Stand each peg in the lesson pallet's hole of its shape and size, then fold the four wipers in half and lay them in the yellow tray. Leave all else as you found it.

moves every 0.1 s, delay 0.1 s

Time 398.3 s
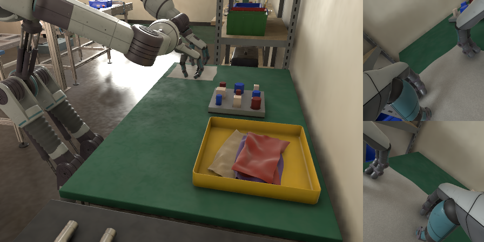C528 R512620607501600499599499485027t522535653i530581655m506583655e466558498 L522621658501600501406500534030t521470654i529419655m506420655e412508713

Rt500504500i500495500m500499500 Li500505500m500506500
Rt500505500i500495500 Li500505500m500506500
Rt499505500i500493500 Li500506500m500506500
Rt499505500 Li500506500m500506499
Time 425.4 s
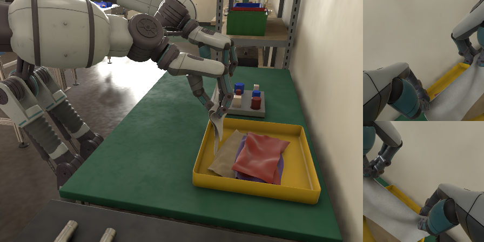C528 R524578411532595492595468494000t523550654i531568656m505560655e375516376 L534574458532595493413532537000t521454653i530441654m505445652e495544587

R526502488499500496500 L527501488499500496500e500498491
R526502488500501496500 L527502489499500496500e500499491
R526503489500501497500 L527503489499501497500e499499491
R527503489499500497500 L527503489498501497500e499499491
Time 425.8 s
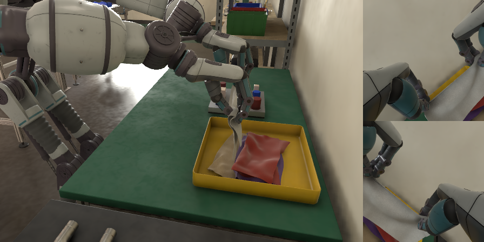C528 R535579406536593492593464493000t523550654i531568656m505560655e383517377 L546575453536593492414536537000t521454652i530441654m505445652e495543583

R527504490498500497500 L528504490498500496500e499499491
R527507491499500497500 L527507492e499501491
R526506492499500496500 L527505492499500497500e499500491
R524506493 L525505493499500497500e498500491
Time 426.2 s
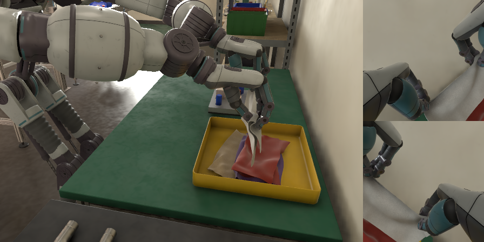C528 R547581402539591491592460494000t523550654i531568656m505560654e392520380 L557577449539592491416540537000t521454652i530441654m505445652e495543578

R521505494499500498500 L522505495499500497500e498500492
R520504495 L520504496e499499493
R516506496 L517505496
R513504497500501499500 L514503497
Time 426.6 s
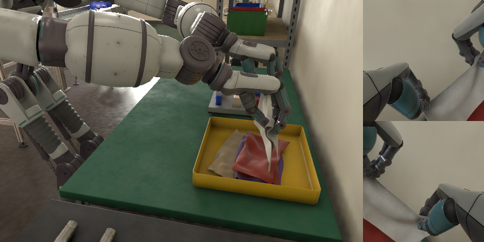C528 R555583400540591490591459495000t523550654i531568656m505560654e399521383 L566580447541591491417542536000t521454652i530441654m505445652e494542575

R510501497 L510501498
R506502498 L507501499
hold
R501500500
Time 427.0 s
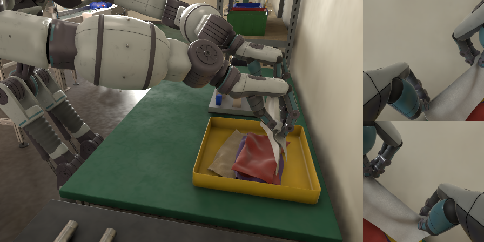C528 R558584399541591490591458494000t523550654i531568656m505560654e401522384 L569580447541591490417542536000t521454652i530441654m505445652e494542573

L500500500
R500500500
hold
hold
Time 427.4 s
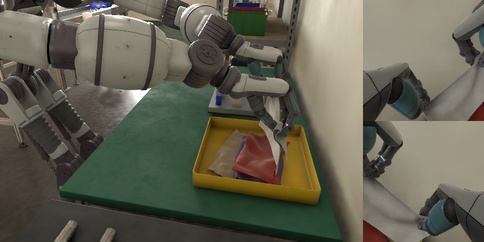C528 R558584399541591490591458494000t523550654i531568656m505560654e401522384 L569580447542590490417542536000t521454652i530441654m505445652e494542573

hold
hold
hold
hold
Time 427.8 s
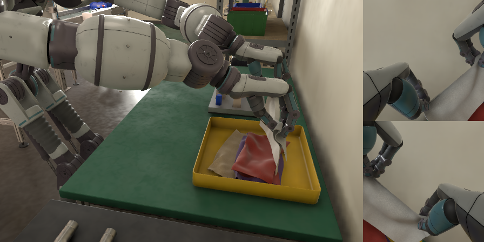C528 R558584399541591490591458494000t523550654i531568656m505560654e401522384 L569580447542590490417542536000t521454652i530441654m505445652e494542573

hold
hold
hold
hold
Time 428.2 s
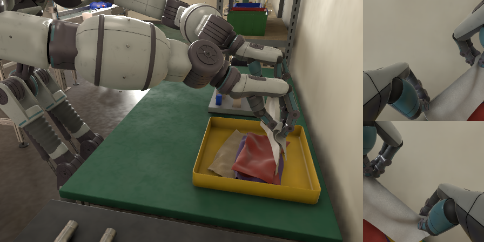C528 R558584399541591490591458494000t523550654i531568656m505560654e401522384 L569580447542590490417542536000t521454652i530441654m505445652e494542573

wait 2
R501501500 L502501500
R502502500 L504501499
R503503499 L507502498
R503503499 L510503497
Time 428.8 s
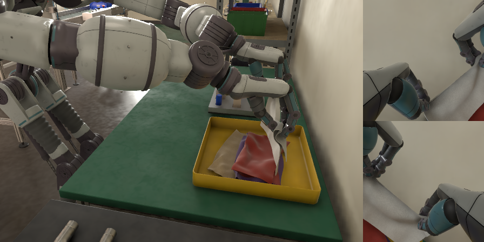C528 R559584399541591490591458494000t523550654i531568656m505560654e402523384 L570581446541590490417542536000t521454652i530441654m505445652e494542572

R503505499 L512504497
R503506500 L512504497
R502506500 L512505498
R502506500500499500500 L511507498e499498493
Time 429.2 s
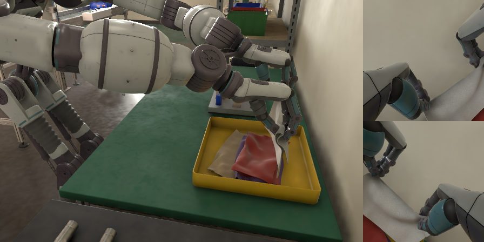C528 R560587399541591490591458494000t523550654i531568656m505560654e403524385 L575583445541591490417542536000t521454652i530441654m505445652e493542569

R501507499 L508510498
R501507499 L506511498
R500507499 L504513500
R500505499 L502511500500500500500
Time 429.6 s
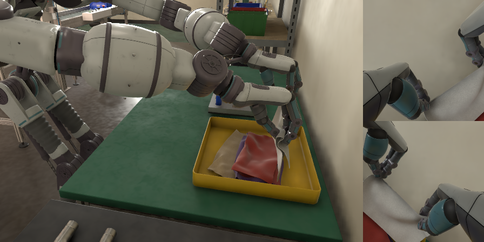C528 R560589399541591490591458495000t523550654i531568656m505560654e404525385 L578587444541591490417542536000t521454652i530441654m505445652e492543567

R500504500 L501509501
R500503500 L501507501
hold
hold
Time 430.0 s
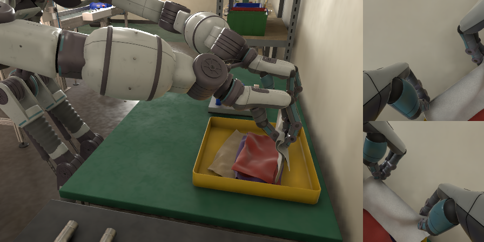C528 R560591399541591490591458495000t523550654i531568656m505560654e404526386 L579590444541591490417542536000t521454652i530441654m505445652e491545566

hold
L500500500
hold
hold
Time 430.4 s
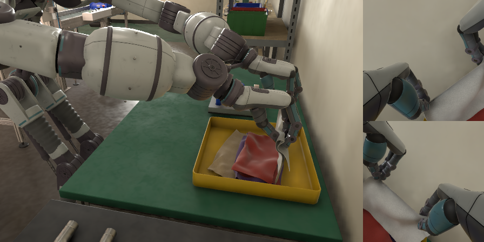C528 R560591399541591490591458495000t523550654i531568656m505560654e404526386 L579590444541591490417542536000t521454652i530441654m505445652e491545566

R499500500 L498500501
R497501500 L495501501
R495502501 L492501502
R493502501 L490502503
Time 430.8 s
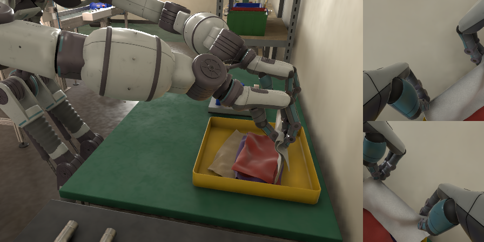C528 R560591399541591490591458494000t523550654i531568656m505560654e403526385 L577590444541591490417542536000t521454652i530441654m505445652e491546568

R492503501 L488502503e502501509
R492504502e493499497 L487503503
R492505503 L487502503
R493504502 L487502503
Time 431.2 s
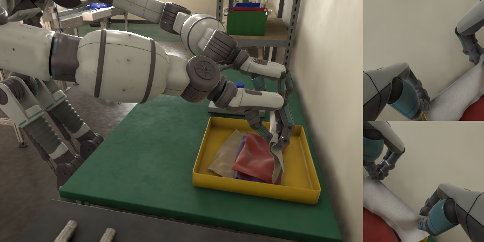C528 R556592400541590490591458494000t523550654i531568656m505560654e401527384 L571591446542590490417542536000t521454652i530441654m505445652e492547571

R492505502500500501500 L487503504
R492504502 L486504503
R493504501 L487504503
R494504501 L489503502
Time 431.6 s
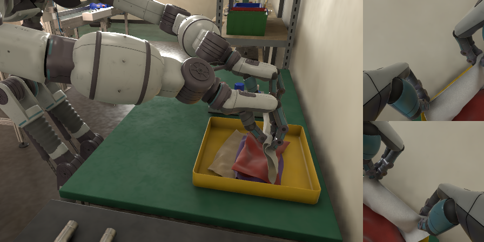C528 R553594400541591490591459494000t523550654i531568656m505560654e398527383 L566593447541590490417542536000t521454652i530441654m505445652e492549574

R495503501 L492502502
R496503501 L495502502
L497501501
hold
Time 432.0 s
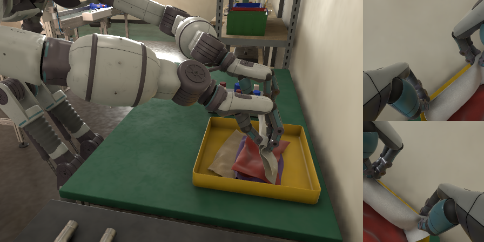C528 R551596401541591490591459495000t523550654i531568656m505560654e397528383 L563593448541590490417542536000t521454652i530441654m505445652e491551575

L500500500
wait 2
R501501500 L499501500
R502503500 L498502501
R503506500 L498504501
